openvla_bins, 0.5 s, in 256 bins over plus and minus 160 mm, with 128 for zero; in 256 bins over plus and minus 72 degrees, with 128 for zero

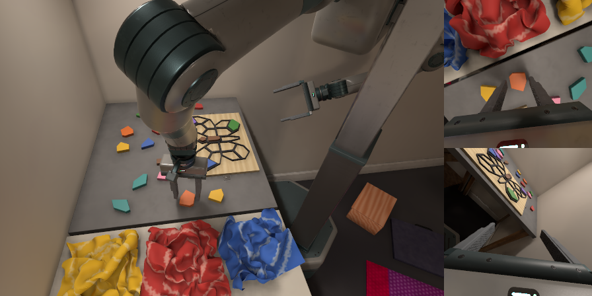R 269 -198 1140, -93 24 27, -23 -97 5, 128. L -114 154 798, -5 71 70, -100 -9 2, 61. Base. Camera 691, 5 -72 -69

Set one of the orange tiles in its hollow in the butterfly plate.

128 128 128 128 128 128 255 127 134 134 127 128 127 121 128 128 128
